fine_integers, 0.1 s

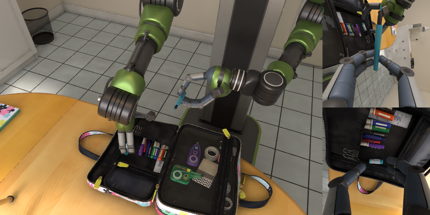R 595 -209 73, 0 0 -100, 89 46 0, 47, tips 0 -33 145, 12 31 147, -12 32 147. L 453 -86 181, 31 -78 -54, -24 -61 75, 6, tips 0 12 144, 12 -11 146, -12 -11 146. Camera 991 77 715, -63 -28 -72, -40 92 0
59523,-20896,7284,16377,26767,-3,4742,0,-3301,14521,1152,3137,14656,-1152,3166,14655,45310,-8576,18136,21770,-1018,4862,621,0,1249,14425,1152,-1111,14596,-1151,-1053,14588

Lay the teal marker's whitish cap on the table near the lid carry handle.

59513,-20938,7188,16381,26760,4,4763,0,-3373,14490,1152,3104,14655,-1151,3125,14659,45324,-8630,17987,21777,-1023,4866,0,0,-905,13297,1151,620,13791,-1152,614,13823
